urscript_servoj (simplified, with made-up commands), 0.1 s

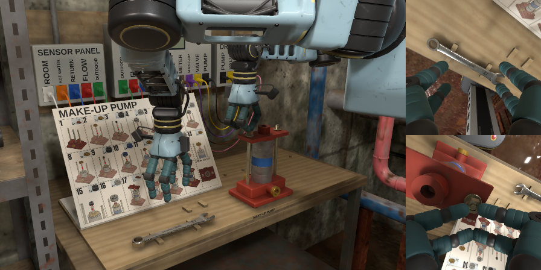R joints 73 19 -83 101 -105 94 161, 407 -2 202, -1 0 -100, -18 98 0, 8, tips 19 -12 109, 19 12 108, -19 5 108, -19 -6 108. L joints 99 52 -126 107 -94 60 -19, 439 238 122, 1 -1 -100, 29 -96 1, 68, tips 18 43 131, 19 -42 131, -19 -42 131, -19 42 131. Torso joints 793. Base. Camera -110 757 464, 63 -73 -28, -76 -65 0
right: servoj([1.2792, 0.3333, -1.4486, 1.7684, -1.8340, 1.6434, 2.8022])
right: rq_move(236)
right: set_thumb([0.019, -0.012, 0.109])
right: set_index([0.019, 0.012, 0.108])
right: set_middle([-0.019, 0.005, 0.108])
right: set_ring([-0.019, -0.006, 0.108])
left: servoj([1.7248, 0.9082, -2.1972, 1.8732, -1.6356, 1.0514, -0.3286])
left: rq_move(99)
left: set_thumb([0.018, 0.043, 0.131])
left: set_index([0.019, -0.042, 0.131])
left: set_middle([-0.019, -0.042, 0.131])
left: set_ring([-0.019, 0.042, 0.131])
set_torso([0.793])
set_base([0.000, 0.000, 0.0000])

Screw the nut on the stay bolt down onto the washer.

right: servoj([1.2705, 0.3405, -1.4424, 1.7793, -1.8499, 1.6471, 2.9449])
right: rq_move(255)
right: set_thumb([0.019, -0.006, 0.105])
right: set_index([0.019, 0.004, 0.102])
right: set_middle([-0.019, -0.002, 0.103])
right: set_ring([-0.019, 0.000, 0.103])
left: set_thumb([0.018, 0.042, 0.131])
set_base([0.000, 0.000, -0.0001])
